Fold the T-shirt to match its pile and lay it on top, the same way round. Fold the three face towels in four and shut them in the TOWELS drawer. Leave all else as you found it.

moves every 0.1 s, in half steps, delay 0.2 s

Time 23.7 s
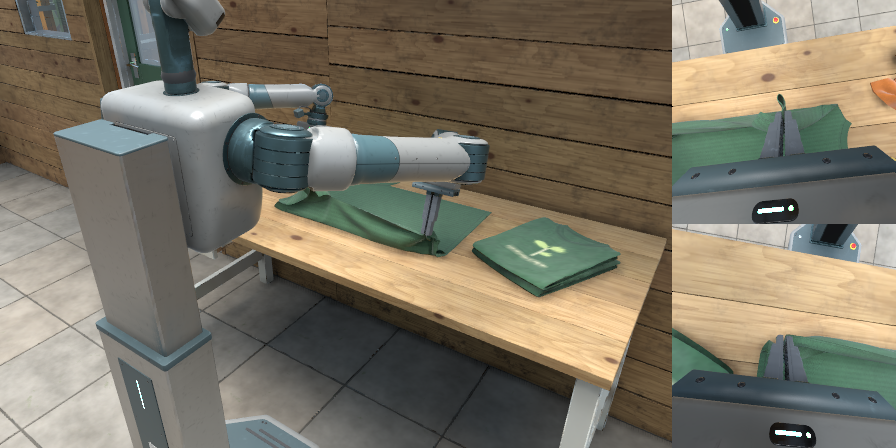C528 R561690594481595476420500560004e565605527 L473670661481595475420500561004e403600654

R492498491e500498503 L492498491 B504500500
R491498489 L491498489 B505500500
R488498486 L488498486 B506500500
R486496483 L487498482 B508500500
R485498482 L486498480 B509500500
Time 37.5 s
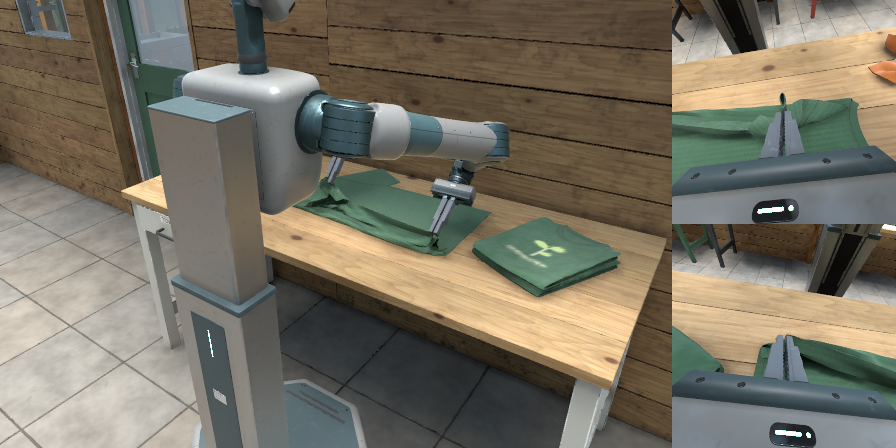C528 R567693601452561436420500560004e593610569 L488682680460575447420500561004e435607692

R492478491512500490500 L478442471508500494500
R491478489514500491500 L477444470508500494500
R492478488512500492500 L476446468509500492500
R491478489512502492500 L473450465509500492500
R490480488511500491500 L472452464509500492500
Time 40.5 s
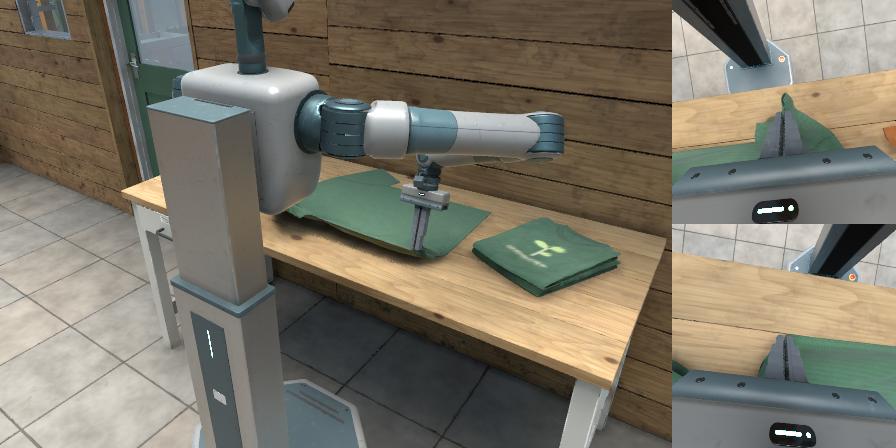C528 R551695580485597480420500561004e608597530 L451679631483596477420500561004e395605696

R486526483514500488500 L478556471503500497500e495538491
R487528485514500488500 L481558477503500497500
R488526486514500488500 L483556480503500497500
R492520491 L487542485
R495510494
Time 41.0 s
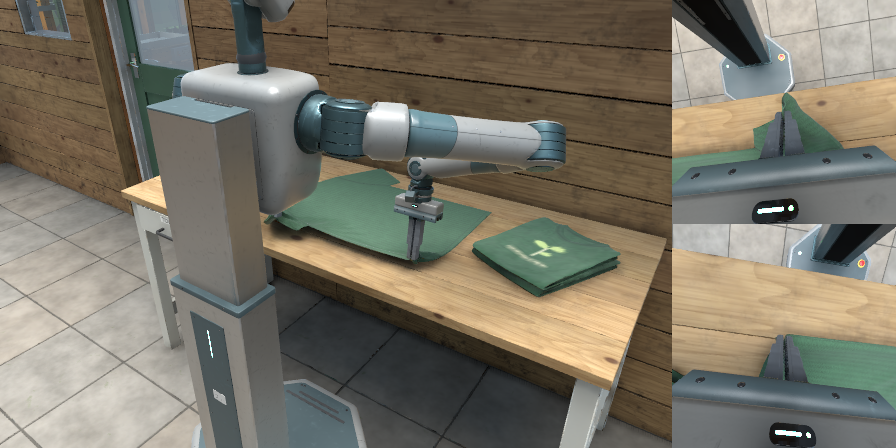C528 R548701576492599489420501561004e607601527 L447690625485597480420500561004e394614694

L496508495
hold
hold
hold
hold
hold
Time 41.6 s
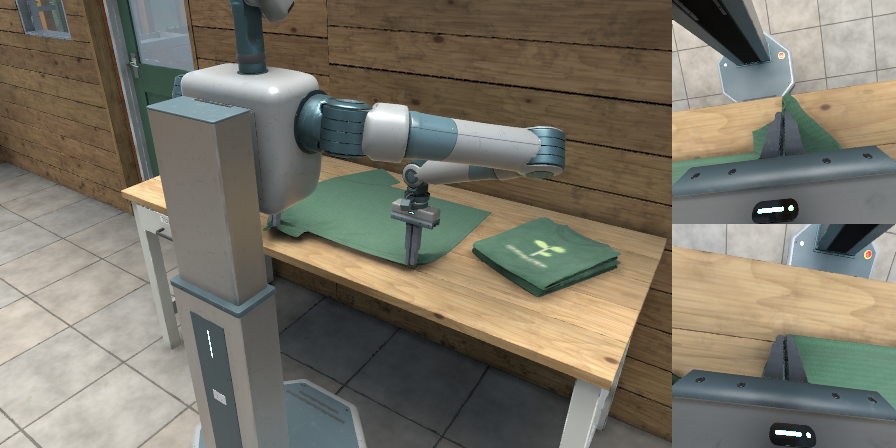C528 R548703575495600492421501561004e607603526 L446694624485597480421500561004e393616693

L500500500
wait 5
R501492502495500504500e502486509 L505482506498500501500
R504484505491500508500e503478513 L511466517495498504500
R509478508488498510500 L520454527494498505500
R512476511486500512500 L524452532492498506500
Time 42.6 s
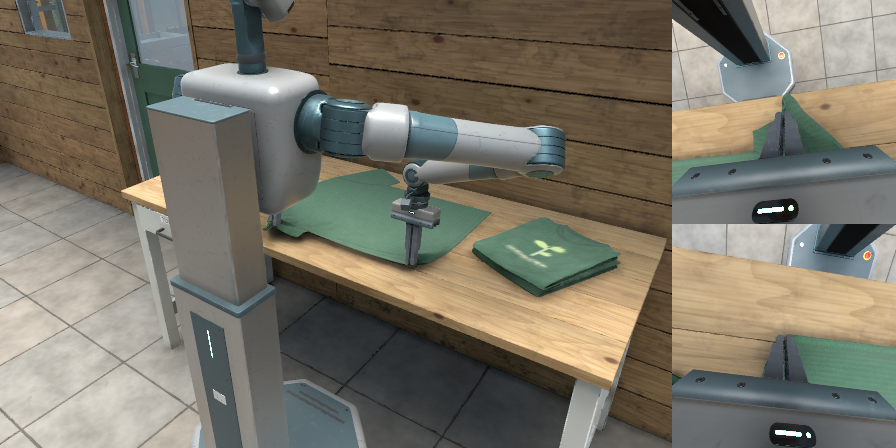C528 R548702576493599490420500561004e607601527 L447692625485597480420500561004e394614694

R510476512486500512500 L526452533492500506500
R512476514486500512500 L527454535492500506500
R512480514483500511500 L529458538492500506500
R513482515483500511500 L531462539490500506500
R514482517482500513500 L532464541488500508500
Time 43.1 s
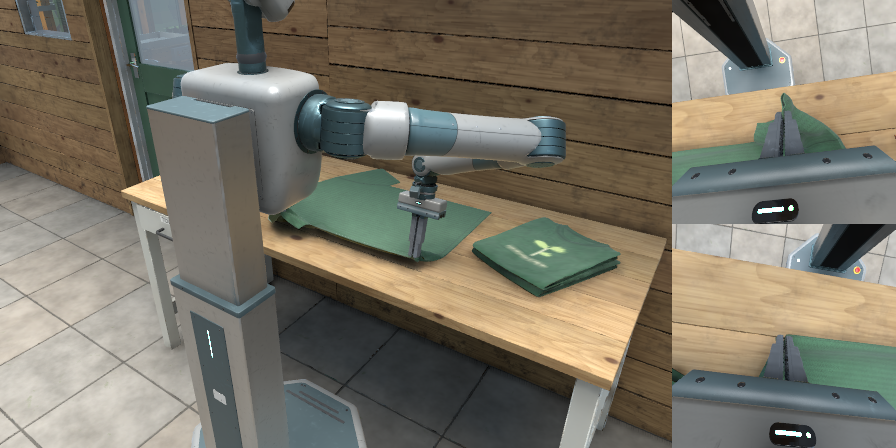C528 R550698578485597481420500560004e608597530 L452683632481595475420500560004e395606696

R513482518483500514500 L531466542488500508500
R514484520483500514500 L532468544489500509500
R513484518483500514500 L532470544491500508500
R514486520482500513500e494496542 L535474544491500508500
R514486520482500513500 L535476544491500508500
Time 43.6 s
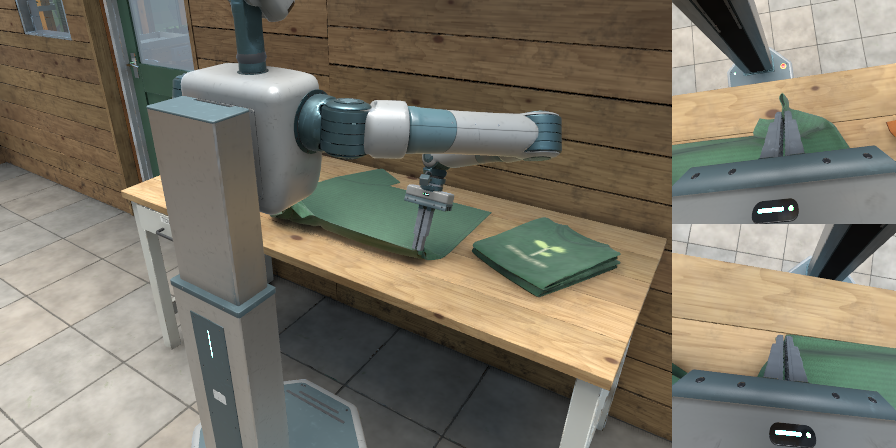C528 R553695582477592470420500560004e607596536 L459677641476591467420500560004e398602697

R515488521482498513500 L536480546489500509500
R515490521482500513500 L534484547489500509500
R515494521482500513500 L536490548489500509500
R515496521482500513500 L534496547488500508500e543498501
R515498521482500513500 L534502547486500509500
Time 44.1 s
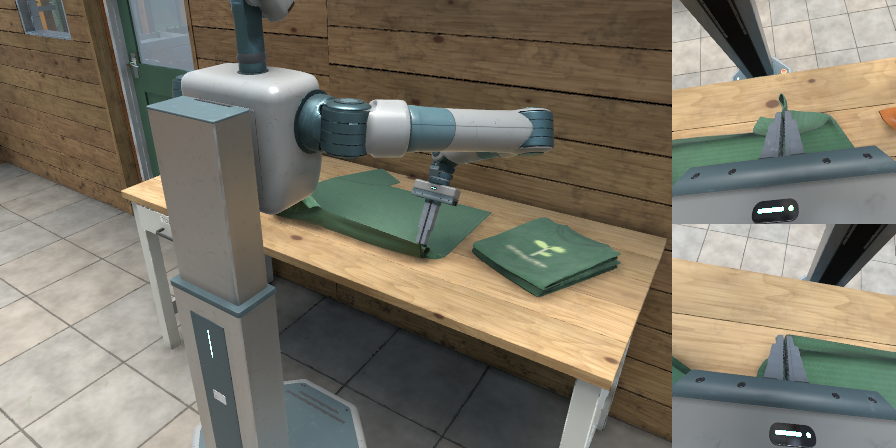C528 R557693586468585458420500560004e605597544 L466673650470587460420500560004e404601697

R515498521483500514500 L534506547486500509500
R514498520483500514500 L534510547488500510500
R514500520482500513500 L536512546488500510500
R514502520480498514500 L535514544488500510500
R514502517482498513500 L533518545489500509500
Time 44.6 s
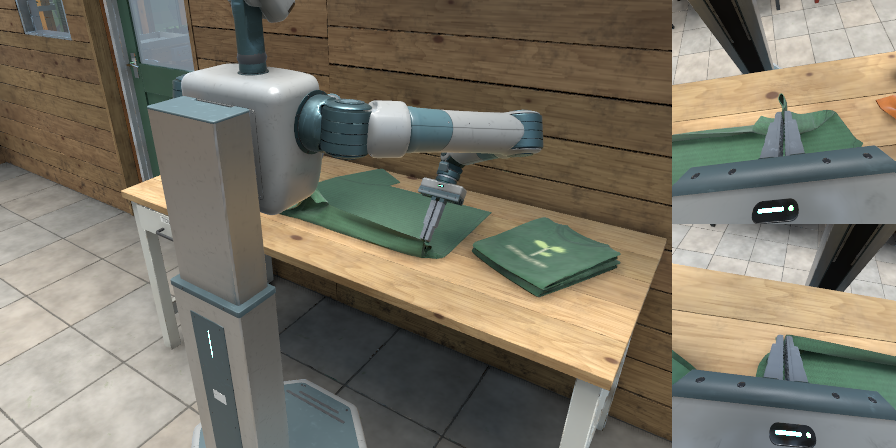C528 R560693591460576448420500560004e602601552 L473675660465580452420500560004e414602697

R513504518483500511500 L532522544489500509500
R511506517485500510500 L529528541491500508500
R513510515486500509500e472526550 L528532536491502508500
R511510517488500510500e469528553 L527536535491502508500
R512512514488500510500 L527540535491500508500
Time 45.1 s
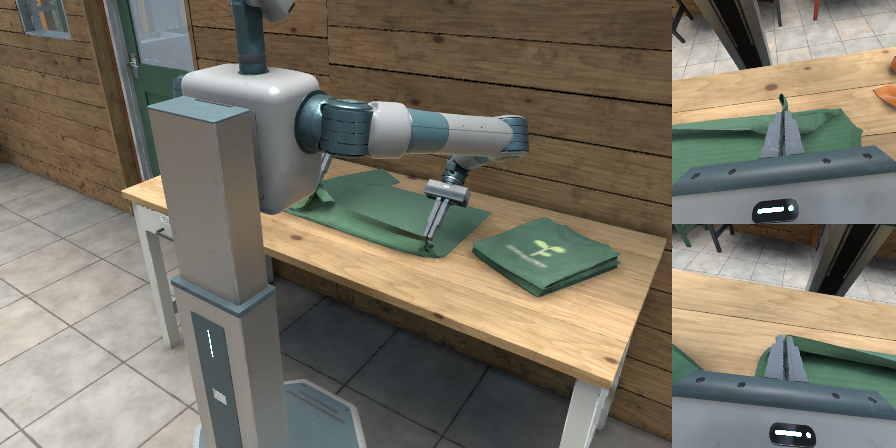C528 R563694595455566440420500560004e598606561 L480680669460574446420500560004e425607695

R509512514488500510500 L526542533491500508500
R509514514486500509500 L526544533492500506500
R509514514486498509500 L524544532492500506500
R509516511488498508500 L523546530492500506500
R508516512488498508500 L522548529494500505500
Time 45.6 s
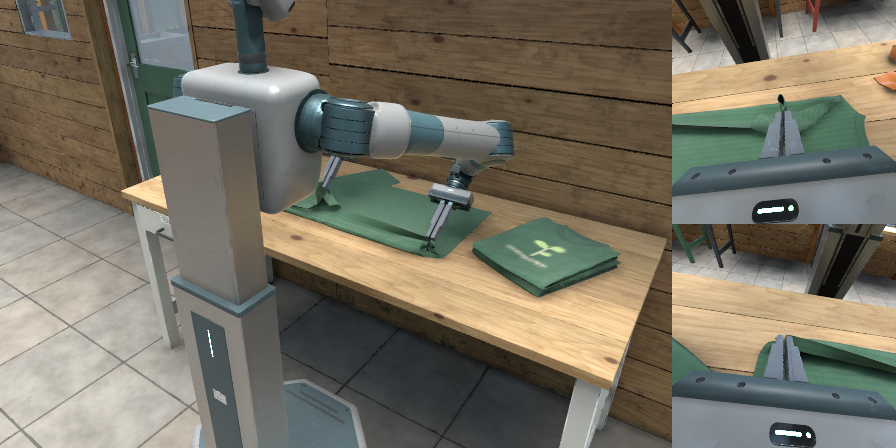C528 R565697598450556434420500560004e592613570 L485688676456567441420500560004e439613689

R508518509490500506500 L518546527494502505500
R506518508490500506500 L517546523495502504500
R504514505492500506500 L511534517495502504500
hold
hold
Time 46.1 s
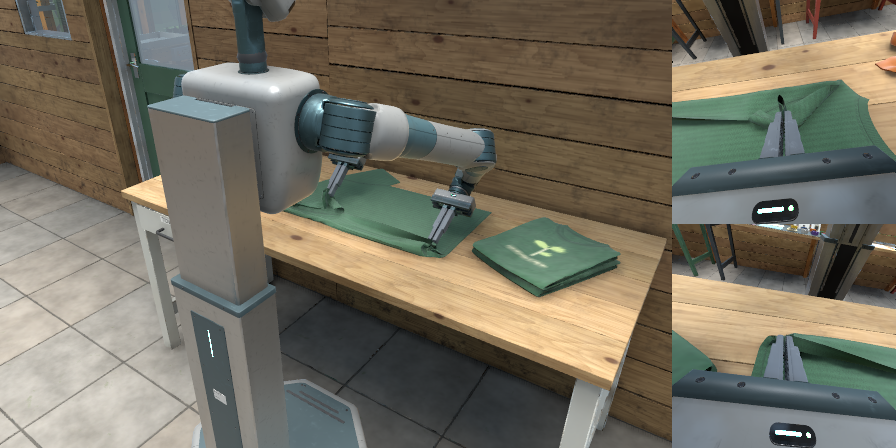C528 R567701600447549430420500560004e583621578 L490698682454562437420501560004e457621678

hold
hold
L495498497503500500500
hold
hold
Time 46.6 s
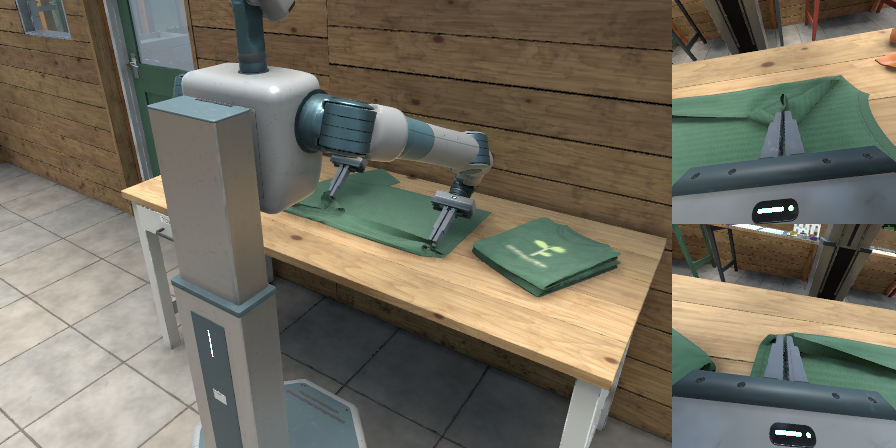C528 R567701600447547430420500560004e582622579 L490699682453562437420500560004e461622675

hold
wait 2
L495496494
L494494492
hold
hold
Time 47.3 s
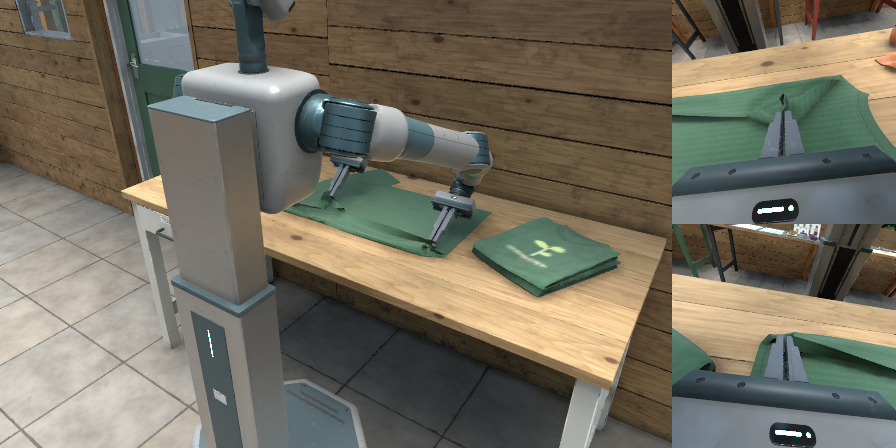C528 R567701600447547430420500560004e582622579 L490699682453562437420500560004e460622676

hold
hold
R501498502 L487508488494500505500e538510468
R504500505 L485512489492498506500e562516450
R505502506 L497506500497498503500e579520433
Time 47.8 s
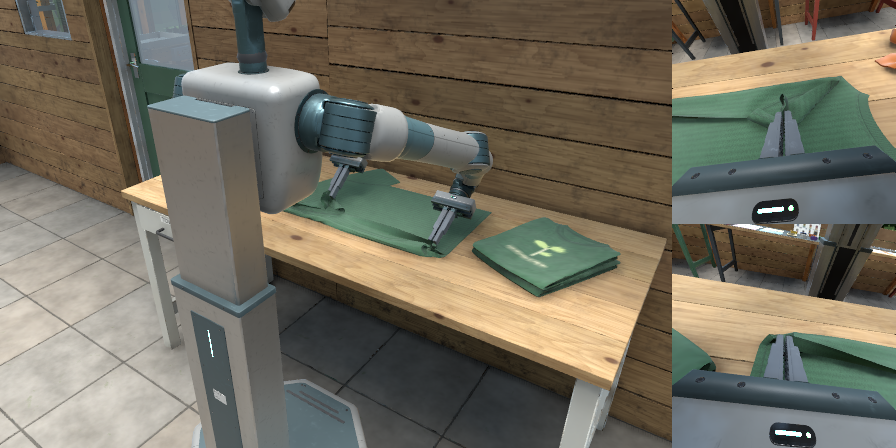C528 R567701600447547430420500560004e582622579 L490698682453562437420500560004e459622676

R508502506498500501500 L513492515505500496500e570516438
R509502508e461516538 L516488513508502494500e548514454
R508502509e460514539 Le525510474
L497494497
hold
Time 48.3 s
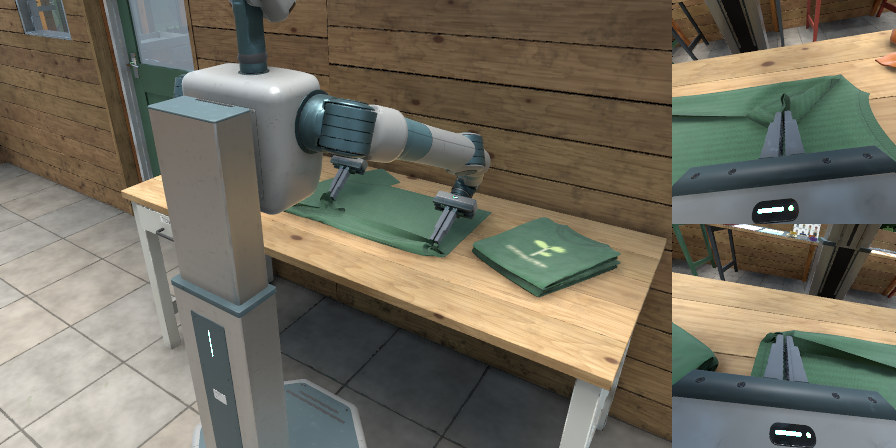C528 R569702602446547430420499560004e578624583 L491700684453561437420500560004e471625667

hold
hold
hold
hold
hold
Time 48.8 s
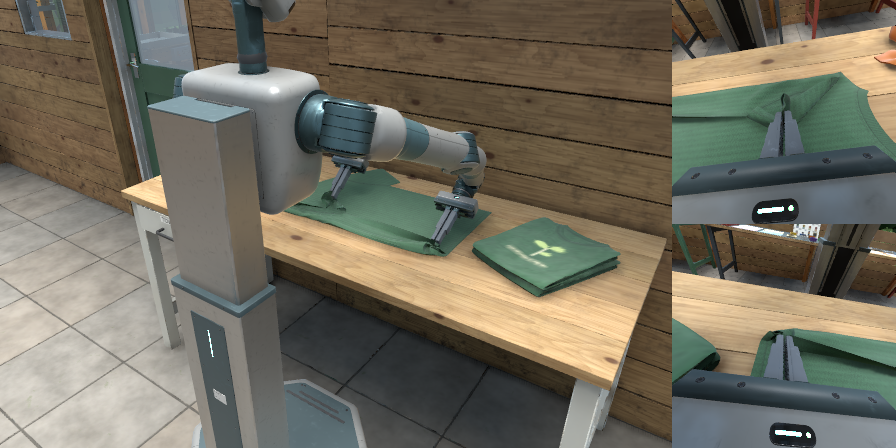C528 R570702603446547430420499560004e576624585 L491700684453562437420500560004e471625666

R495496497
hold
hold
R496496495
hold
hold
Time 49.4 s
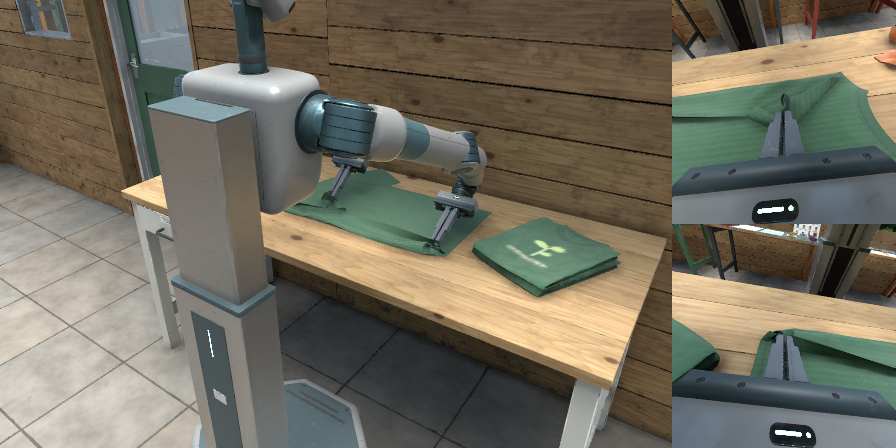C528 R569702603447547429420500560004e577624585 L491700684453562437420500560004e471625666

hold
R500498497499500498506 L494494492500500500505e492490506
R505498496 Le489484515
L491494492e490484516
L491496492e492492506
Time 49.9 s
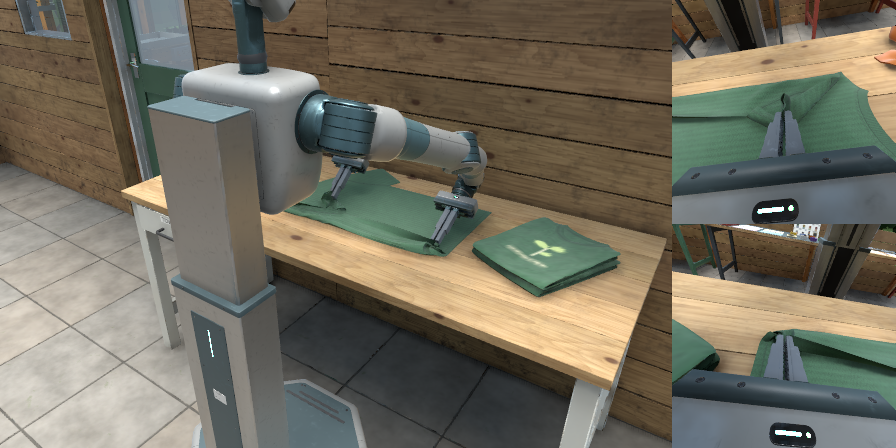C528 R570702603447547429420500560011e577624585 L492700684453562437420500560009e471623668

R497496497502500499500 Le496502498
Le500506494
Le500506494
Le504504492
Le502504493
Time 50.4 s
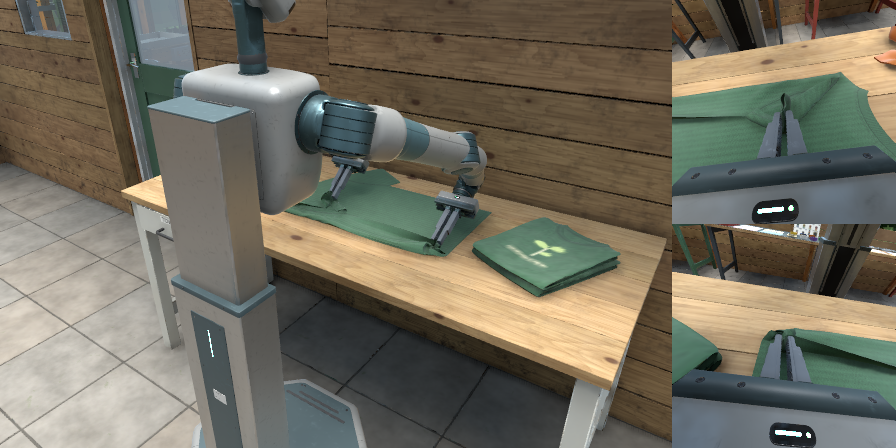C528 R570702603447547430420500560011e577623584 L491700684453562437420500560009e470622669

Le501508492
Le500506494
Le500506494
Le500506494
Le499508493
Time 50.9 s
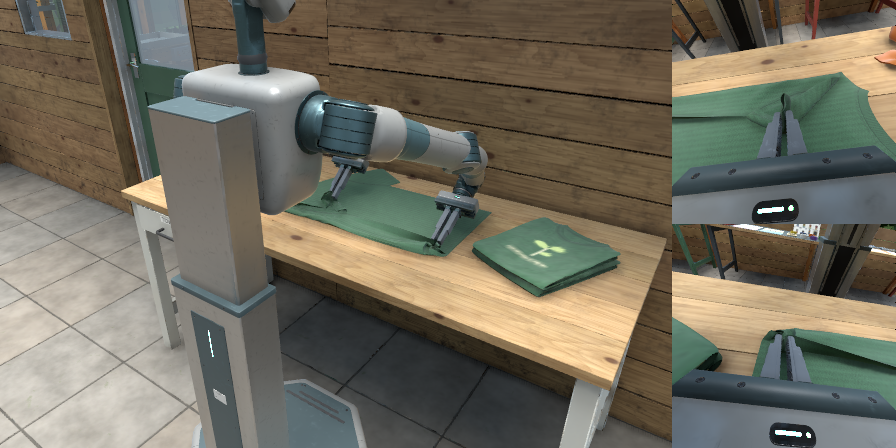C528 R570702603447547430420500560011e577623584 L491700684453562437420500560009e470622669

Le499508493
Le499508493
Le502504493
Le502504493
Le502504493
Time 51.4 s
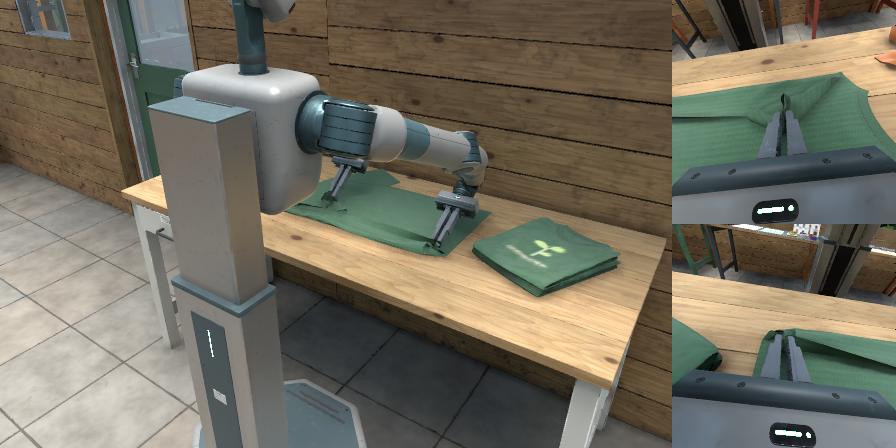C528 R570702603447547430420500560011e577623584 L491700684453562437420500560009e470622669

L494494492e501504492
Le501506492
hold
hold
hold
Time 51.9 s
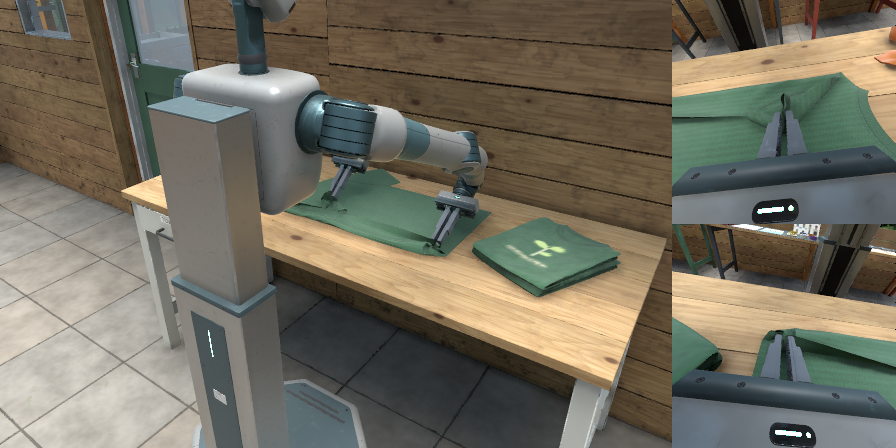C528 R570702603447547430420500560011e577623584 L491700684453562437420500560009e470622669

R514494507503500497540 L495494494500500497540e513524478
R528492518506500495500e463504537 L495494494500500497540e515526474
R527492519506500495500e463504537 L495494494502500499526e512522477
hold
hold
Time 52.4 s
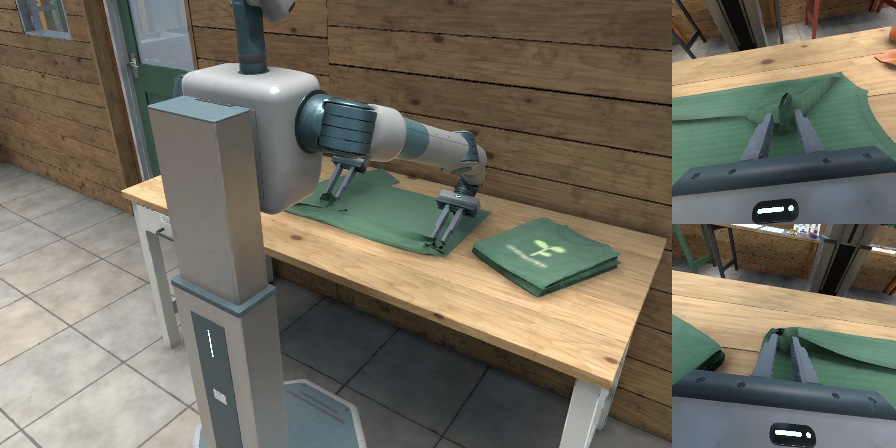C528 R573702605447549431420500561051e574623588 L492700684453562437420501560049e471625666

L491494492500500500500
hold
hold
hold
hold
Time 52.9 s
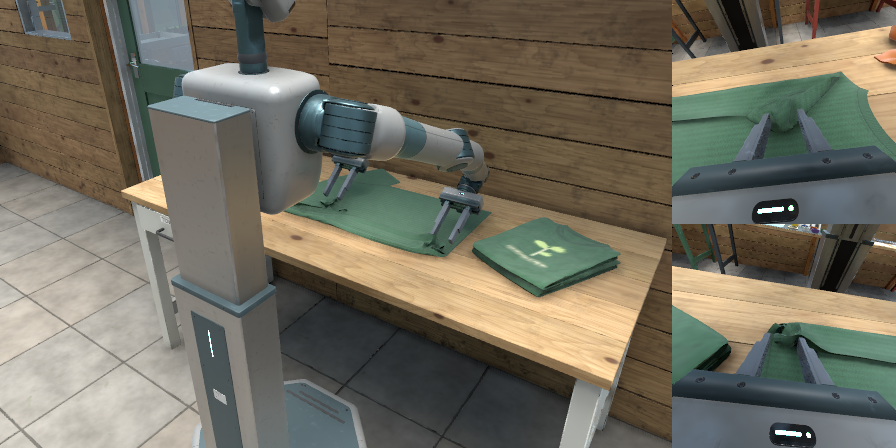C528 R575702606448550431420500560051e573623589 L492700684453562437420500560050e472625666

hold
hold
R495496494
R495496491
hold
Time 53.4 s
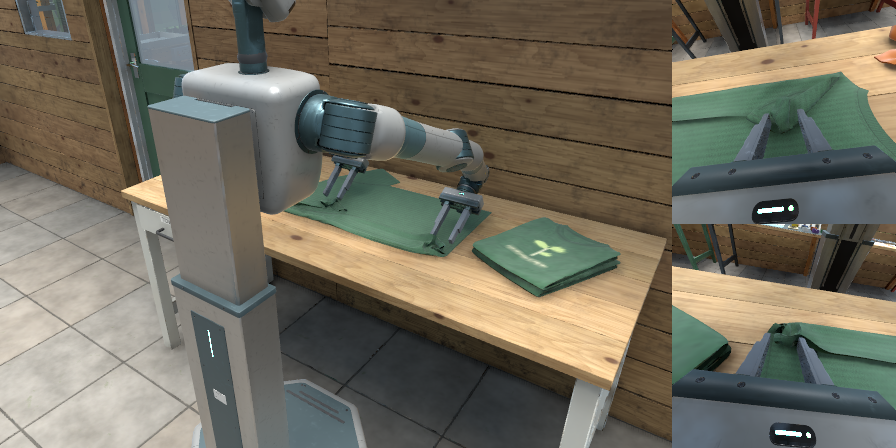C528 R575702606448550431420500560051e573623589 L492700684453562437420500560050e472625666

hold
R496494495
hold
hold
hold
hold
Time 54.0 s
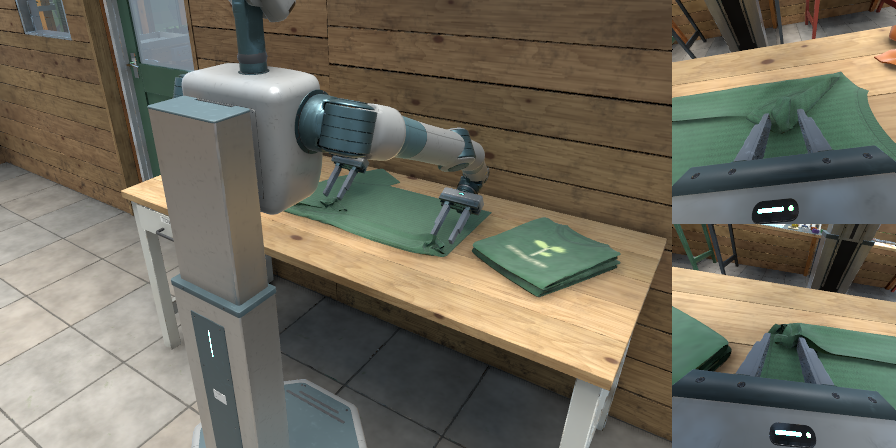C528 R575702606448550431420500560051e574623588 L492700684453562437420500560050e472625666

R499494496505500496496 L493496498504502499496e480460535
R499490496508500494500 L492494499509502495500
R499486496512500492500 L489486493509500492500
R496486495512500492500 L490482488509498489500
R497486497512500492500 L492484488509498489500
R499486496515500490496 L494482492514498488497e455442546
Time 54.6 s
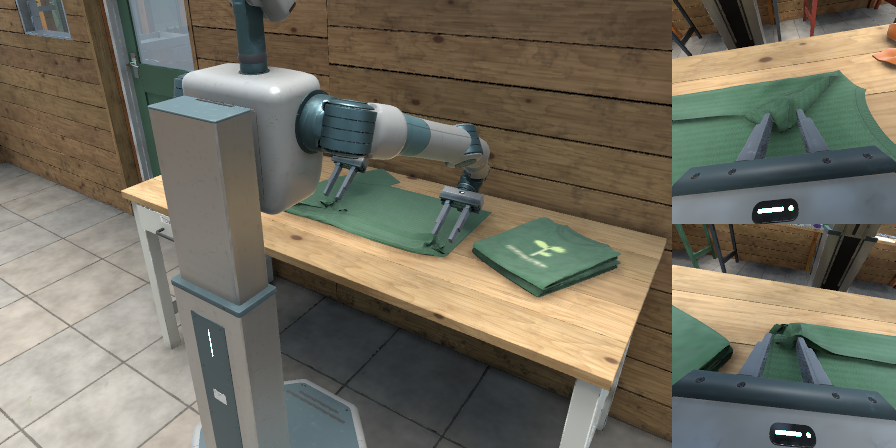C528 R575701606450554433420500560047e581616584 L491699684453565440421499561046e464610678

R503480497520500486500 L494476500518500485500e438430547
R502476496526500481497 L494466505526500481497e420422554
R502474496530502477500 L494456508527500477500e416418553
R500474494533502477500e555416435 L496454511531500474500e409428548
R500478497533502477500 L501456517531500474500e413440537
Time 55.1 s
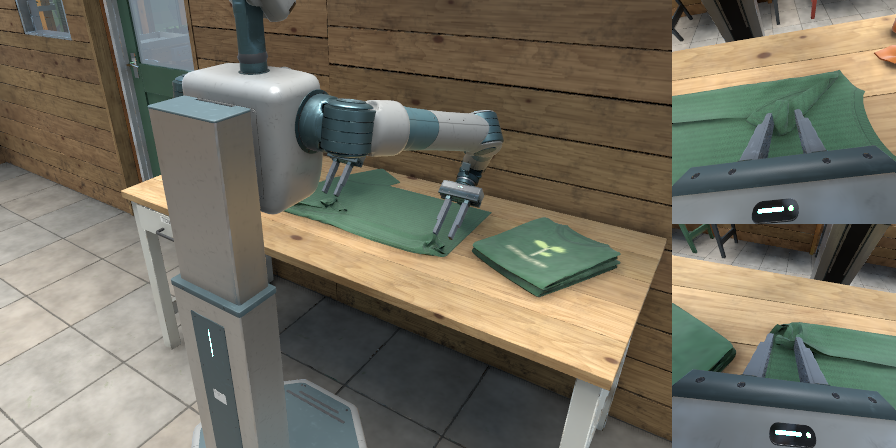C528 R576698605456567440420500560040e592603574 L490695684460576448420499561040e450594689

R500482497533500477496 L509460526532500473500e422450529
R499486498532500479500 L517460535532500473500
R497488497532500479500 L522460544533500474497
R496488495530502477500e528470437 L527456551533500474500
R495488494530502477497e527480430 L531452558533500474500
